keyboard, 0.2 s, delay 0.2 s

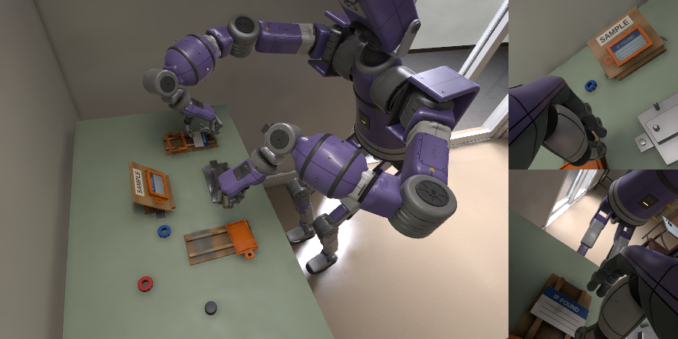R -100 633 742, 0 100 0, 96 0 30, 49, tips 15 15 124, 23 79 125, 6 79 125, -10 40 66. L 7 617 471, 0 100 -1, 93 0 36, 4, tips 15 -34 124, 24 -52 126, 6 -54 126, -10 -40 66. Camera 690, 7 72 69, 99 -10 0

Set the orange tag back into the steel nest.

L> d4 f1 s8 z28 thumb 0 11 0 index 0 -9 0 middle 0 -11 0
